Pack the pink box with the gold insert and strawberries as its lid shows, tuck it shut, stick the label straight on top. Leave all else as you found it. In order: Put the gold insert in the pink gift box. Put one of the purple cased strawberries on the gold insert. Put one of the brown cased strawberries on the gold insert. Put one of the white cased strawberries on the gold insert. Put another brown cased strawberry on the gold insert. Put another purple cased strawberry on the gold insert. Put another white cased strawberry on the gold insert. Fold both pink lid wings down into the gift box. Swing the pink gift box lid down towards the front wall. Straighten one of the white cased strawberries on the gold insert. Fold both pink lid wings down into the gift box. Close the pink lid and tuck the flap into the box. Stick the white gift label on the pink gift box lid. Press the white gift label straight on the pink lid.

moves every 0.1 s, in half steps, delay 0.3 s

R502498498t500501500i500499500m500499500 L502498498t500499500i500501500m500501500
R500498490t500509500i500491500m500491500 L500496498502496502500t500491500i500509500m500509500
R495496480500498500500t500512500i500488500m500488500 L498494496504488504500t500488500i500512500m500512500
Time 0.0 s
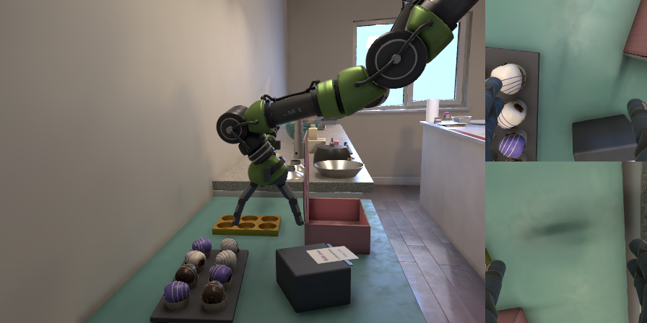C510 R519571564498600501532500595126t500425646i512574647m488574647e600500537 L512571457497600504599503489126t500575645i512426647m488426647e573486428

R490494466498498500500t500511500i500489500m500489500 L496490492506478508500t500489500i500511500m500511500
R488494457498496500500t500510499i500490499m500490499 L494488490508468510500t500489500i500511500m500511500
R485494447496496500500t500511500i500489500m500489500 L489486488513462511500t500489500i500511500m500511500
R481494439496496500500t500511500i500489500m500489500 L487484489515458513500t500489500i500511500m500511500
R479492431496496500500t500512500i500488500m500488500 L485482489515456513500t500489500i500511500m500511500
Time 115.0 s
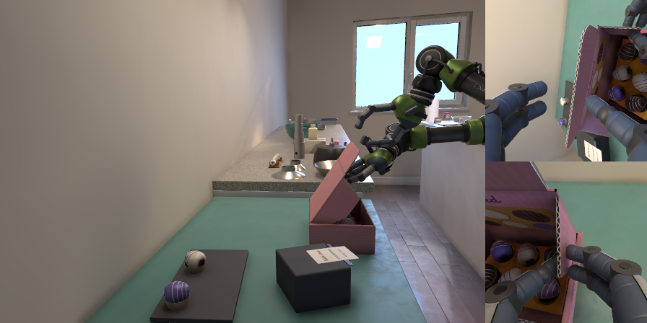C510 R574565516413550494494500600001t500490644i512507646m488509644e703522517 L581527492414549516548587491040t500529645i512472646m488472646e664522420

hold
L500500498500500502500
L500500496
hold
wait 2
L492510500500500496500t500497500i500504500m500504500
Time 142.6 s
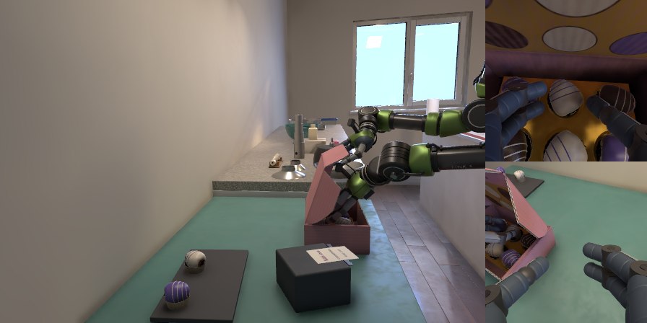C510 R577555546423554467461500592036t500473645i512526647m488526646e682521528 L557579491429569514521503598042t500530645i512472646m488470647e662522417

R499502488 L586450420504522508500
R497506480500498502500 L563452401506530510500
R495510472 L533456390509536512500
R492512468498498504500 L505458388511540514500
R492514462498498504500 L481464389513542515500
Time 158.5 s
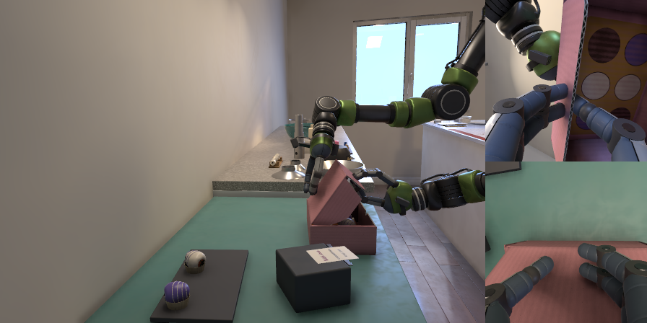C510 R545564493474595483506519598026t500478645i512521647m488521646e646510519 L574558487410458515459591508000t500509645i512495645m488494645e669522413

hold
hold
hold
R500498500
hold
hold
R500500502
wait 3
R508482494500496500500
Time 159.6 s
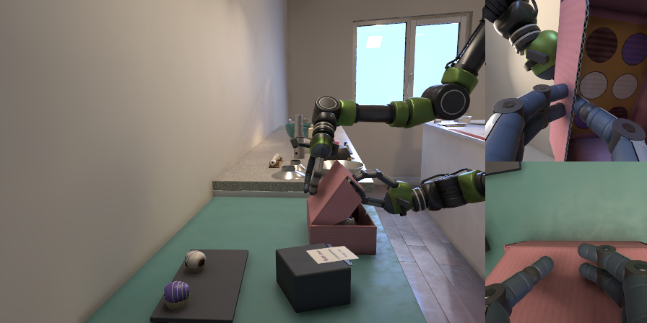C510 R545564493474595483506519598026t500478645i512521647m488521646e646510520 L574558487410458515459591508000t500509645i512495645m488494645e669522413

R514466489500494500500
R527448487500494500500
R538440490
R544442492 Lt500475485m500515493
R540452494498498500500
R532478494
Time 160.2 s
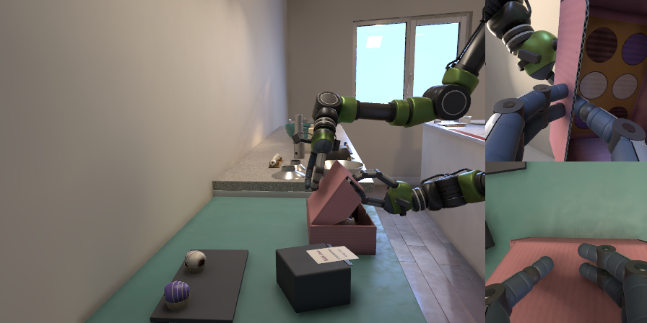C510 R548557492475595482504519598026t500478645i512521647m488521646e649511519 L574558487410458515459591508000t500509645i512495645m488494645e669522413

R522500497
R514510497
hold
hold
L504506498495498482500t500481489i500516492m500511495
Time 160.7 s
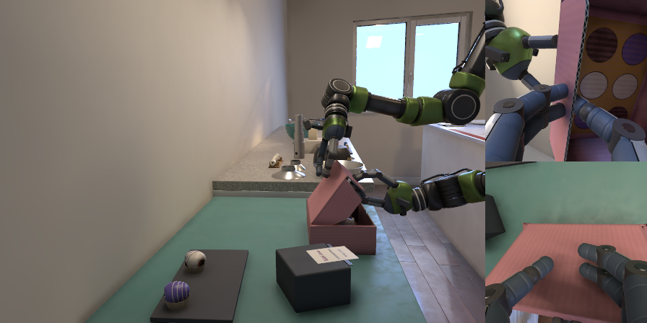C510 R554553491475595481503520598026t500478645i512521647m488521646e654514519 L574558487410458515459591508000t500509645i512495645m488494645e669522413

R504504500 L508510498494496466500t500493497i500506498m500504499
L510514498492494454500t500501500i500499500m500499500
R504504500 L512516497492496450500t500502500i500498500m500498500
R506504498 L512516497492498448500t500502499i500497500m500497500
R508506498 L514516497494498448500t500503499i500498499m500498499
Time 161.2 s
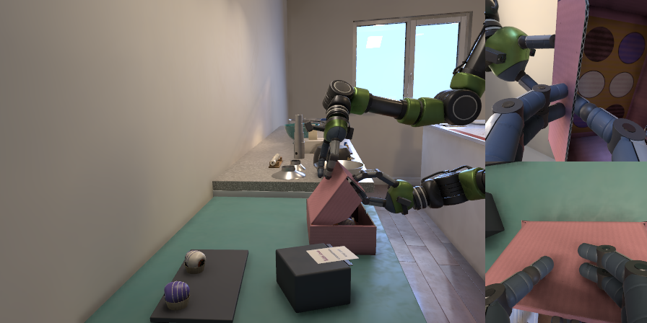C510 R555553491475595481503520598026t500478645i512521647m488521646e655514519 L575560487405471514471596505001t500511646i512493646m488493646e670522410

R510506498 L514514497494500448500t500509499i500492499m500491499
R512508499 L514514497494500450500t500510499i500492499m500491499
L510508500494502462500t500507500i500492499m500491500
Lt500502500
Lt500499500m500500501
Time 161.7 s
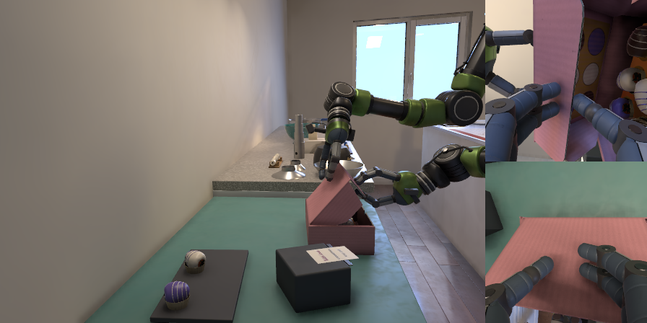C510 R555554490475595481503520598026t500478645i512521647m488521646e656515519 L577563487401503513503600500018t500518645i512483646m488483646e673522406

L500500500500500498500
Rm500501501 Li500501501m500503501
L500500500i500502501
Li500503500m500503500
L500498500500500498500i500502500m500503500
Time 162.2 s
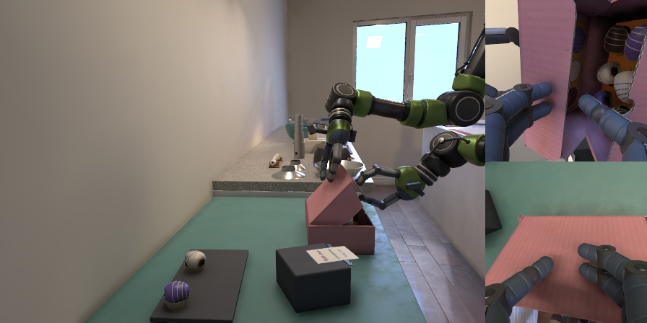C510 R556555490475595481502520598026t500478645i512521647m488520646e657515519 L578564487402515514515599498027t500522645i512477646m488478647e673522406

R506504498 L502502500499500488500
R508508498 L504506500497500476500m500503500
R510510498 L506510498496500466500
R510512498m500502500 L506510498494500460500
R510514498500502500500 L508514498494502458500
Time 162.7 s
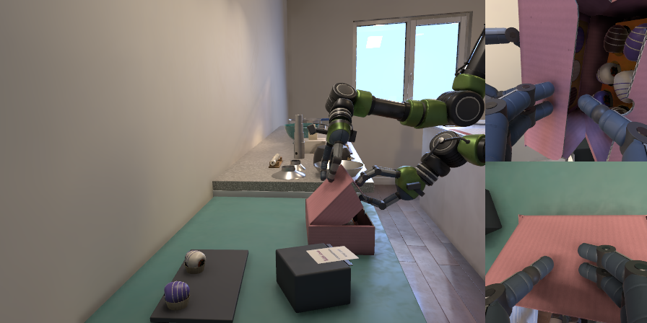C510 R557555490475595481503520598026t500478645i512521647m488520647e657515519 L578565486403520513520598497025t500522645i512479646m488480647e673522407

R512516497 L508516500494502458500
R514518497m500502501 L508520500496502458500
R514518497 L508520500496500458500m500501500
R512514497 L506516500496500468500
Li500500501
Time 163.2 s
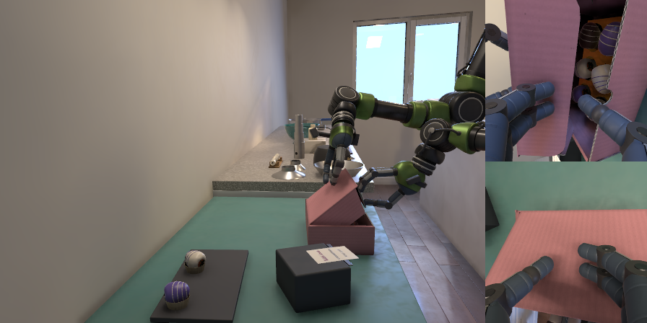C510 R558558490475595481503520598026t500478645i512521647m488521646e659516519 L580568486411544512544590494024t500522645i512480646m488481647e671522410

L502504502m500499500
Lm500498500
hold
Li500498501m500498500
R504504500 L500502500500500496500
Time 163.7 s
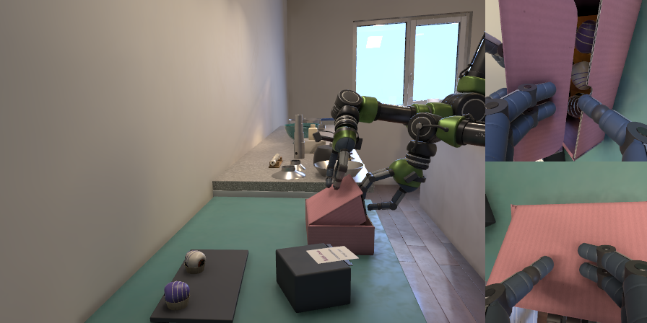C510 R560560490475595481503520598026t500478645i512521647m488521647e661517519 L581571486419558511558581492023t500522645i512481646m488482646e669522413

R508512500 L504512500499500488500m500498500
R512522497 L506520500499502484500i500497501m500498501
R514528497 L510526500
R514530497 L512526499m500497501
R514532497 L514522499500500500500i500496501
R512536495 L520512497500500504500
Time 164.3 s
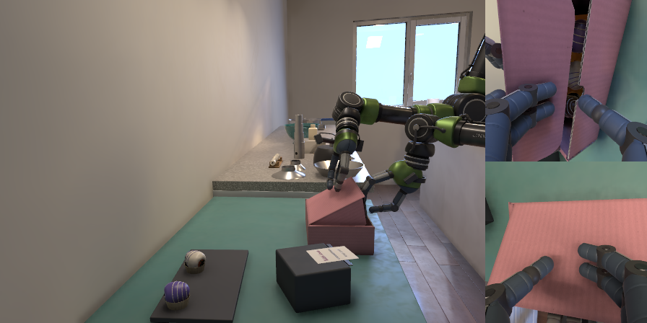C510 R561563490475595482503520598026t500478645i512521647m488520646e662517519 L582575486424564511563577491023t500522645i512482646m488482646e668522414

R512540495 L534500496502500508500i500495501m500496501
R510544498 L546490490502500510500
R508544498 L555482477503498512500i500499500m500501500
R506538498 L546478458501496512500i500502500
R504524498m500503501 L521482437501490514500
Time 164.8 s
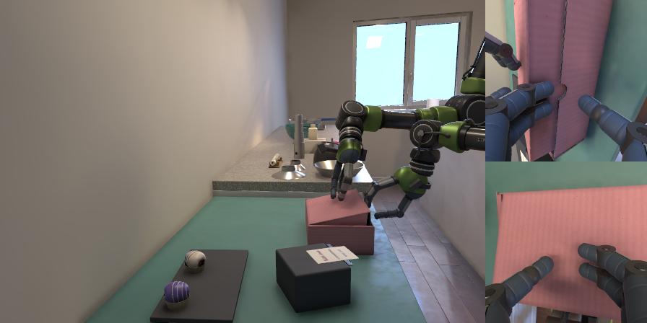C510 R563570489475595481503520598026t500478645i512521647m488520646e664518519 L587577485422561511561579492026t500522645i512478647m488478647e670522410

L492488420501486514500
L466492408499484516500
R500496500 L453496400499482516500
R500480502 L447498396499482516500
R494462510494504496500 L445498397499482518500
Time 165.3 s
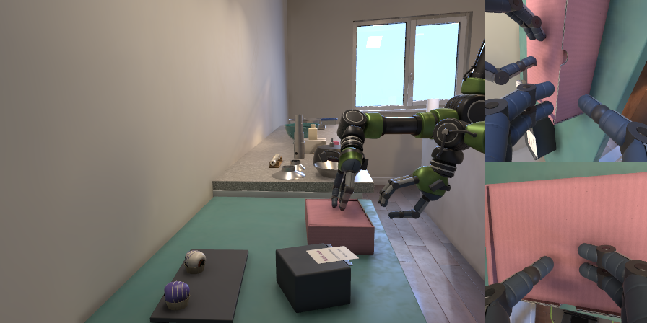C510 R564574489475595482503520598026t500478645i512521647m488521646e664518519 L590573472416554506553584496025t500522645i512479647m488480647e678521400

R485452527486508493500m500501500 L445496397499482518500
R474452543475512487500m500499500 L445496397499482518500
R467462556467514486500m500498499 L445496397499480518500
R463468562465516484500 L445498401499480516500
R463474562465516484500 L447498404499482516500
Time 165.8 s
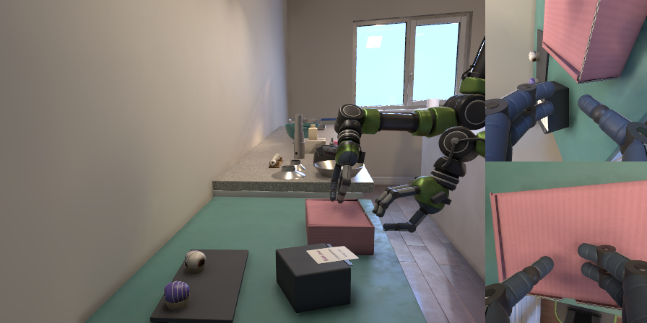C510 R561567493479594474509528596027t500478645i512521647m488523647e662517520 L577573448410542493542591502025t500522645i512480647m488480647e686520398

R467476556467514484500 L454498412499484514500
R474480545473512487500 L462498426499486512500
R482484533482508491500 L473498445500490510500
R491490518 L484498469500494506500
R498494508496502498500 L495498484
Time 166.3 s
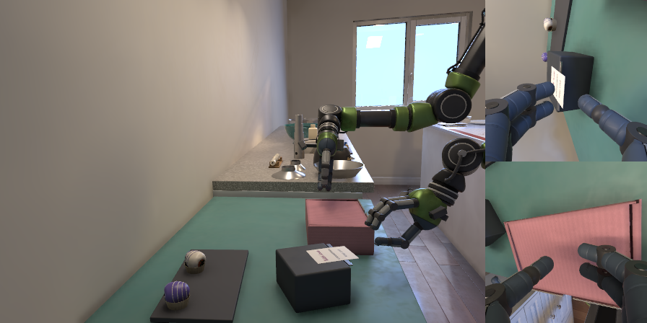C510 R554562504485588455523548585026t500478645i512521647m488521646e651512527 L566572429407533482532594506025t500522645i512480647m488480647e689520402

hold
hold
hold
L490510498500500502500
L478520497498498506500
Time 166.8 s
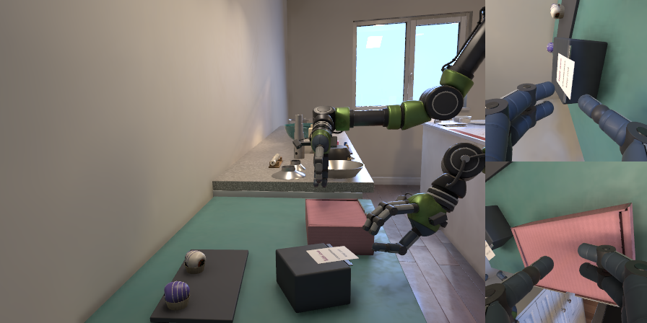C510 R553561506486587452525550583026t500478645i512521647m488521646e649511529 L565572426407531481530595507025t500522645i512480647m488480647e689520403

L464530496498498508500
L456532494498498508500
L454526492
L453518490498500504500
L455508490
L459504490
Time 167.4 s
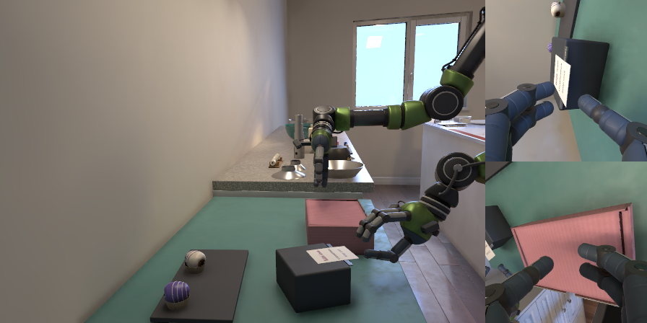C510 R553561506486587452525550583026t500478645i512521647m488521646e649511529 L558578425406527479526596506025t500522645i512480647m488480647e683521406

L474500493
hold
L498498498
hold
hold
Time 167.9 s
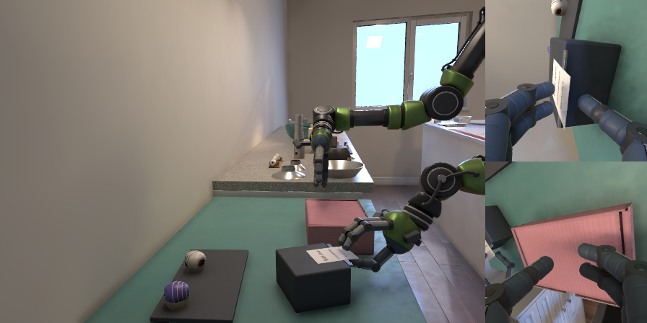C510 R553561506486587452524550583026t500478645i512521647m488521646e649511529 L550579424406526479525597505025t500522645i512480647m488480647e677522409

Rt500504500i500495500m500496500 Lt500496501i500506500m500506500
hold
Rt500504500i500495500m500496500 Lt500495500i500506499
Rt500504500i500497500m500496500 Lt500494500i500506500m500506500
Rt500503499i500497499m500498499 Lt500494500i500506500m500506500
Rt500502500i500499500m500498500 Lt500495500i500505500m500506500
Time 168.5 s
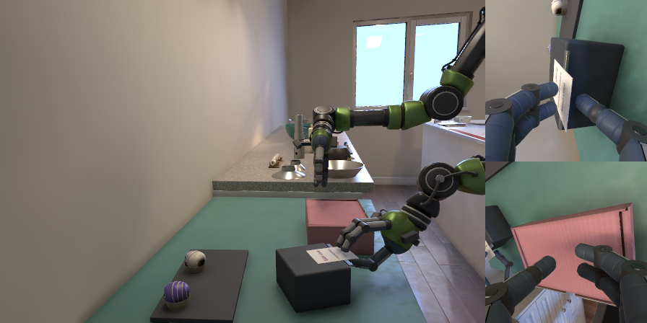C510 R553561506486587452524550583018t500482645i512517647m488518646e649511529 L550579424406526479525597505016t500518646i512485647m488485647e677522409

Rt500502500i500497500 Lt500494500i500506500m500506500
Rt500500501i500500501 Lt500494500i500506500m500506500
Rt500502500i500498500m500499500 L504496500t500494500m500502500
Rt500499501i500501500 L508490502t500498498i500503498m500503498
L512482501t500495497i500505497m500505497
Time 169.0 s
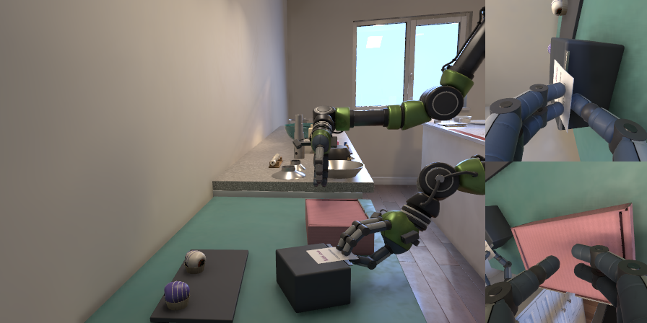C510 R553561506486587452524550583013t500485645i512514647m488515646e649511529 L550579424406526479525597505000t500509646i512492648m488492648e677522409

Rt500499500 L520472503m500506497
L526462505t500494497i500505498
L532454506
L539446512m500504499
L541438522502502500500
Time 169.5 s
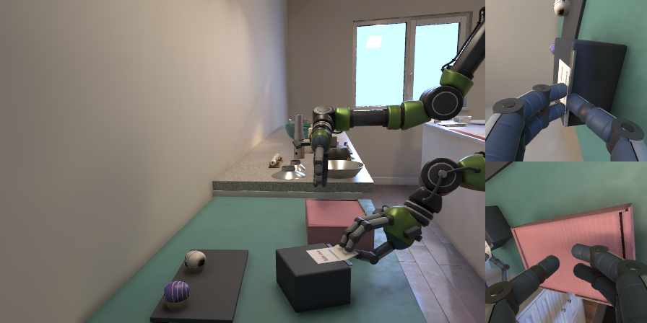C510 R553561506486587452525550583013t500484646i512514647m488515646e649511529 L552575424406526479525597505000t500508645i512494646m488494646e680522408

L538442546502506496500
L528456581502512490500
L519472611499518484500
L514482627499522482500
L512486632501522482500
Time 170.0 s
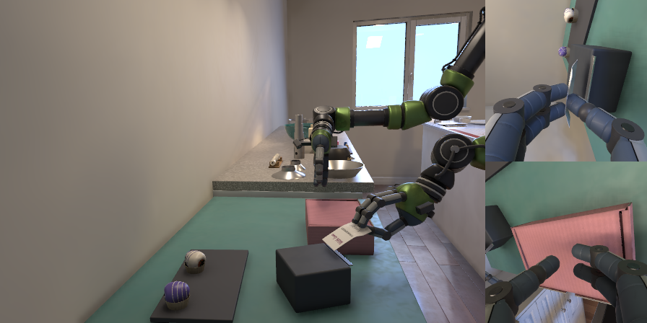C510 R553561506486587452524550583013t500484645i512515647m488515646e649511529 L560564431406528482528596505000t500508645i512494646m488494646e685521404

L512488632501522482500
L512488632501522482500
L514488631501524482500
L514488629501524482500
L512486628501522482500
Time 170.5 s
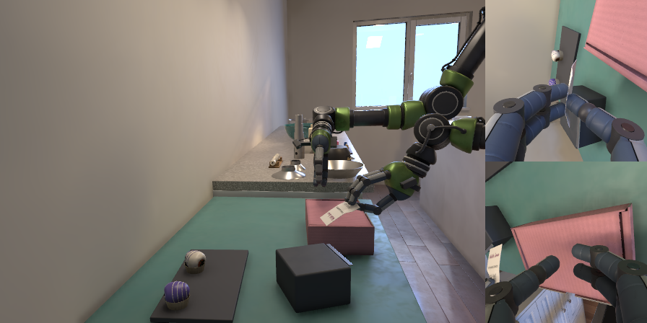C510 R553561506486587452525550583013t500484645i512515647m488515646e649511529 L562561458409540496540591500000t500508645i512494646m488494646e675522408

L511488614501520484500
L509490594501516486500
L507494564502512490500
L506494534
hold
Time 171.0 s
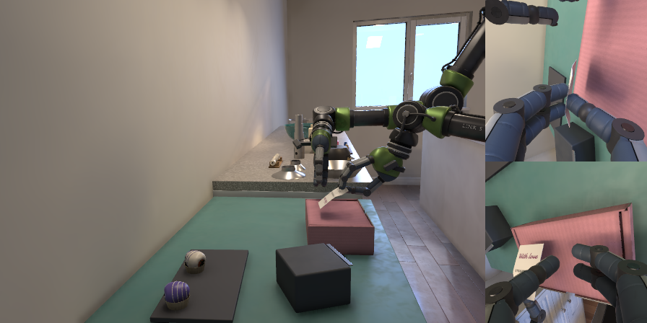C510 R553561506486587452524550583013t500484645i512515647m488515646e649511529 L564559486415552510551586493000t500508645i512494646m488494646e663522418

hold
hold
hold
R501502480 L498524496500496500500
R500504462 L496546496500492500500
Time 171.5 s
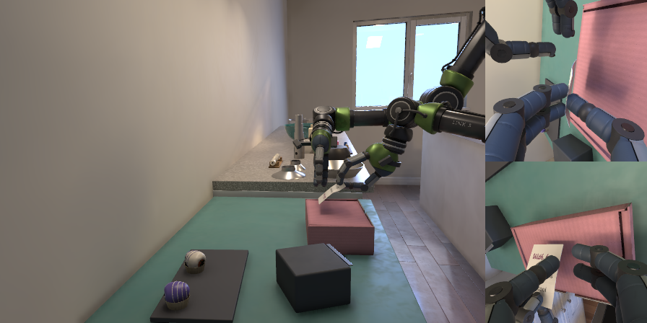C510 R553561506486587452524550583013t500484645i512515647m488515646e649511529 L565559489416553512553585493000t500508645i512494646m488494646e662522420

R499508444 L498554494500490498500
R499508440 L504544496
R501510438 L510534496500496494500
R501512440 L514528497500498492500
R503518446 L516526497498500490500
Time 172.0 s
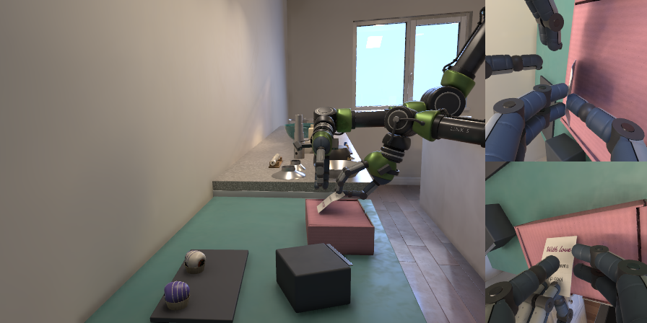C510 R553562499486587452524550583013t500484645i512515647m488515646e650511526 L564566488416554508553584495000t500508645i512494646m488494646e661521421

R504526454 L516524497497500488500
R503532470 L512516497
R503534484 L508508500500500494500
R502532496
R502532500
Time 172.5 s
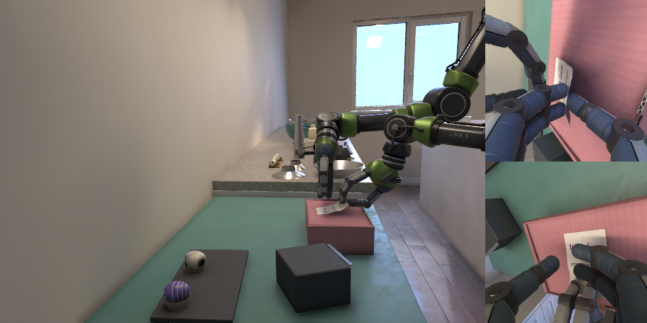C510 R553567488486587452524550583013t500484645i512515647m488515646e650512523 L567572487420559507559581494000t500508645i512494646m488494646e660521421

R502532500
R502530500
R502522500
Rm500501501
Rm500503502
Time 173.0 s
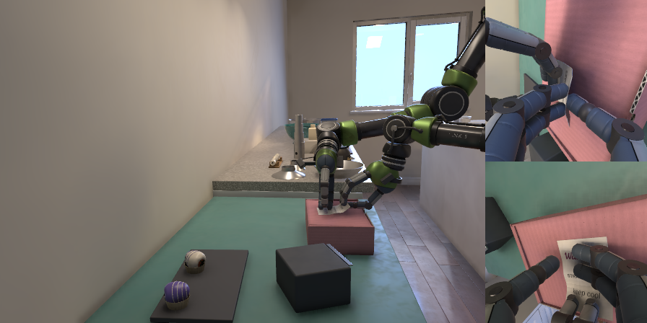C510 R553574488486587452524550583012t500484645i512515647m488513646e648511523 L567573487420560507560580494000t500508645i512494646m488494646e660521421

Rm500505502
Ri500504502m500506503
Ri500505502m500507503
Ri500506502m500508503 Lt500497499i500502499m500502499
Rm500509504 Lt500499500i500501500m500501500
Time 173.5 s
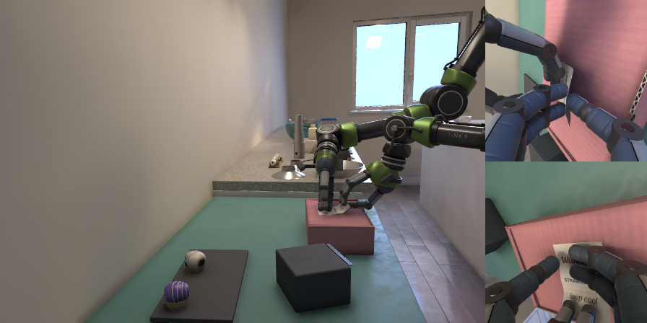C510 R552575488486587452524550583009t500484645i512511645m488510645e647510523 L567573488420560507560580494000t500508645i512494646m488494647e660521422

Ri500507502 Lt500502500i500498500m500498500
Rm500510504 Lt500503500i500497500m500497500
Ri500508503m500510504 L502498498t500504499i500495500m500495500
Rm500511504 Lt500505499i500493500m500492500
Ri500508503 Lt500505499m500494500
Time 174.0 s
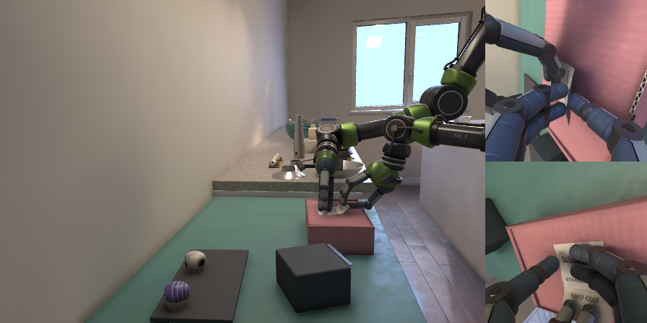C510 R552574488486587452524550583010t500484645i512512646m488512646e647510523 L567573488420560507560580494002t500512646i512492646m488493647e660521422

Ri500508503m500511503
Ri500509503m500511503 Lt500502500
Rm500512503
L500500498500502492500
Ri500509503m500512503 L498500500497502478500t500499500
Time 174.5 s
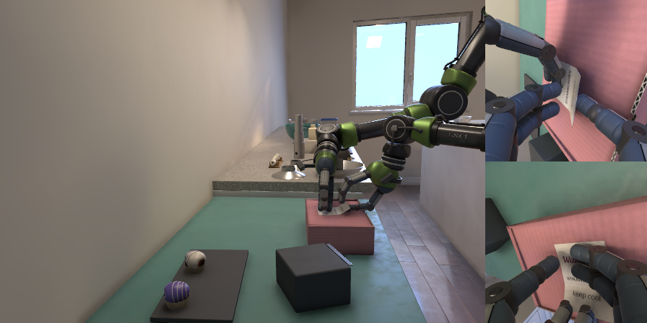C510 R552574488486587452524550583011t500484645i512513646m488513647e647510523 L567573488420560507560580494015t500518645i512486646m488486647e660521421

Ri500510503m500512503 L494498500496504466500
Rm500513503 L492498502494506458500
L490498502494506456500t500498499
Ri500510503 L490500502494506456500
L494500502496504464500
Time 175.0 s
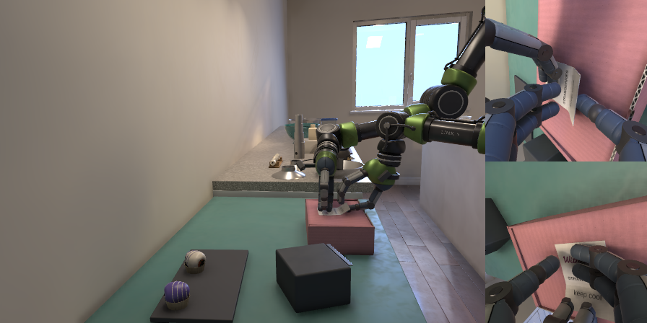C510 R552574488485587452524550583012t500484645i512513646m488513647e647510523 L567573488431572508571570492015t500518646i512486646m488486647e655520425

Ri500510503 L504500502t500499500
L514500499500502490500
L520500499
L524498497500500498500
Ri500511503 L528496497
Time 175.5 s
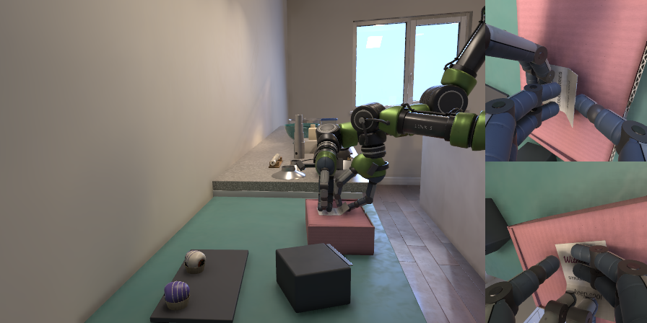C510 R552574488486587452524550583012t500484645i512514646m488514647e648511523 L566574488448585508584552488013t500516645i512486646m488486647e647518430

L530494497t500501500
Rm500512502 L528496497
Ri500511504m500512503 L520500497t500500501
hold
Lt500499500
